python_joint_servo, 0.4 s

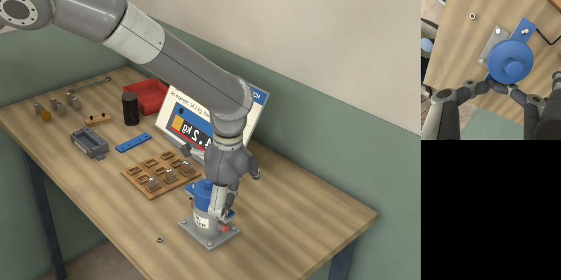R joints 57 62 24 75 -44 57 -66, 551 -443 104, 0 0 -100, 90 44 0, 5, tips 0 -15 159, 30 123 158, 0 14 161, -30 123 157. Torso joints 928. Base. Camera -11 -1001 818, 56 61 -56, 74 -68 0
arm.servo_j([0.992, 1.082, 0.426, 1.314, -0.772, 0.992, -1.146])
arm.gripper.move(0.005)
arm.move_thumb(0.000, -0.015, 0.159)
arm.move_index(0.030, 0.123, 0.158)
arm.move_middle(0.000, 0.014, 0.161)
arm.move_ring(-0.030, 0.123, 0.157)
torso.move(0.928)
base.move(0.000, 0.000, 0.000)

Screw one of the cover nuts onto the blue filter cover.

arm.servo_j([0.919, 1.056, 0.301, 1.314, -0.616, 0.960, -0.443])
arm.gripper.move(0.000)
arm.move_thumb(0.000, -0.011, 0.154)
arm.move_index(0.030, 0.115, 0.165)
arm.move_middle(0.000, 0.004, 0.155)
arm.move_ring(-0.030, 0.115, 0.164)
torso.move(0.927)
